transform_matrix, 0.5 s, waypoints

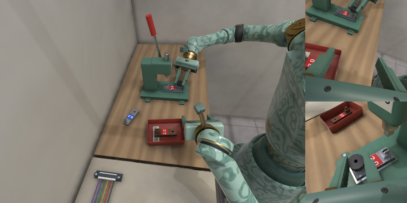R 566 -114 72, 21 83 -52, 97 -25 -1, 28. L 475 136 133, 20 -82 -54, -97 -24 0, 80. Base. Camera 505 524 645, 21 -64 -74, -97 -24 -7
right matrix: 0.139 0.968 0.209 0.566 0.504 -0.251 0.827 -0.114 0.853 -0.009 -0.522 0.072; gripper: 0.028
left matrix: 0.134 -0.970 0.201 0.475 -0.526 -0.242 -0.815 0.136 0.840 0.004 -0.543 0.133; gripper: 0.080
base: 0.000 0.000 0.000

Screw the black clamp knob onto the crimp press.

right matrix: 0.129 0.968 0.215 0.567 0.508 -0.251 0.824 -0.114 0.852 0.002 -0.524 0.063; gripper: 0.000
left matrix: 0.135 -0.970 0.201 0.475 -0.526 -0.242 -0.815 0.136 0.840 0.004 -0.543 0.133
